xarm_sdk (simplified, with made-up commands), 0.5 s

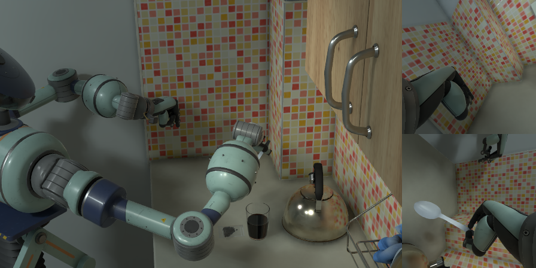R 588 -450 223, 72 -22 -66, 33 94 5, 1, tips 17 34 107, 19 55 108, 6 44 67, -10 41 59. L 547 -147 237, 47 -1 -88, -88 -1 -47, 0, tips 21 -44 80, 17 -48 125, 6 -43 75, -10 -40 66. Camera -753 -1364 1065, 68 59 -44, 64 -77 -4
right.set_servo_cartesian([588.0, -450.3, 223.0, 175.8, 48.4, 157.3])
right.set_gripper_position(5)
right.move_thumb(17.4, 34.2, 106.6)
right.move_index(18.7, 55.2, 107.9)
right.move_middle(6.4, 44.3, 67.2)
right.move_ring(-10.1, 41.5, 59.4)
left.set_servo_cartesian([547.1, -146.6, 236.6, -152.1, -0.6, -89.8])
left.set_gripper_position(0)
left.move_thumb(21.0, -44.3, 80.4)
left.move_index(17.2, -47.8, 124.5)
left.move_middle(6.1, -43.3, 74.8)
left.move_ring(-10.5, -40.1, 66.1)

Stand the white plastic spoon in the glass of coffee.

right.set_servo_cartesian([564.0, -495.1, 238.4, 178.5, 61.8, 166.3])
right.set_gripper_position(0)
right.move_thumb(18.1, 36.8, 104.8)
right.move_index(18.8, 53.4, 107.4)
right.move_middle(6.4, 44.5, 66.7)
right.move_ring(-10.1, 41.9, 58.9)
left.set_servo_cartesian([547.1, -146.7, 236.7, -152.0, -0.6, -89.7])
left.move_thumb(21.0, -44.3, 80.5)
left.move_index(17.0, -48.3, 124.3)
left.move_middle(6.1, -43.3, 74.7)
left.move_ring(-10.4, -39.7, 66.9)
